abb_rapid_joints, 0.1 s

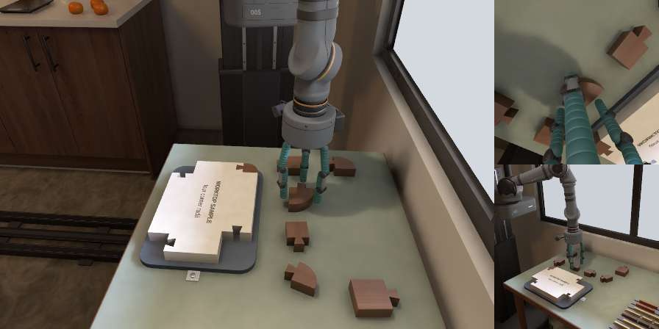R joints 27 -48 64 112 0 5 -55, 504 47 34, 0 0 -100, 96 -28 0, 69. Torso joints 869. Base. Camera 1110 -109 567, -80 5 -60, 7 100 -1
MoveAbsJ [26.5,-47.6,64.2,111.7,-0.2,4.8,-54.7], vmax, fine, tool0;
g_MoveTo 69.0;
Set_torso [868.6];
Set_base [0.0,0.0,0.0];

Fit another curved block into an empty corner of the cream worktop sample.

MoveAbsJ [26.5,-47.6,64.1,111.8,-0.2,4.7,-54.4], vmax, fine, tool0;
g_MoveTo 29.0;
